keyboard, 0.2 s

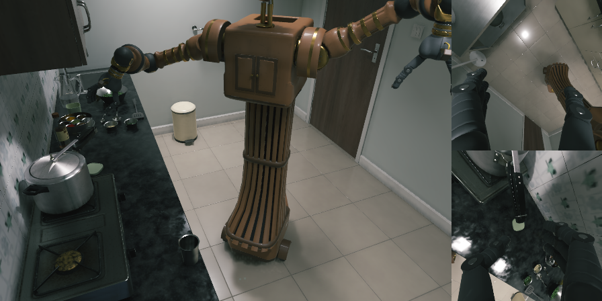R -539 583 1266, -55 83 -11, -83 -52 20, 58, tips 0 -38 145, 23 36 147, 0 37 146, -23 37 147. L 565 357 869, 0 100 0, -91 0 41, 126, tips 0 76 145, 23 -74 147, 0 -74 147, -23 -74 147. Camera 983, 0 55 84, 100 1 0

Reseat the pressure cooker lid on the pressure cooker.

esc
